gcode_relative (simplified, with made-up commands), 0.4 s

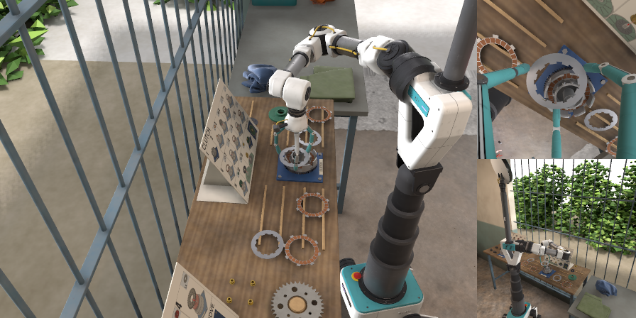R 334 -253 109, 1 0 -100, -17 -99 0, 105, tips 0 -59 199, 51 30 200, -51 30 200. Base. Camera 683 931 1257, -9 -72 -68, -98 17 -5

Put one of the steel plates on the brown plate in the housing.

G91 G1 X-25.2 Y-30.1 Z-19.8 A-0.1 B0.5 C-1.0 S90.9
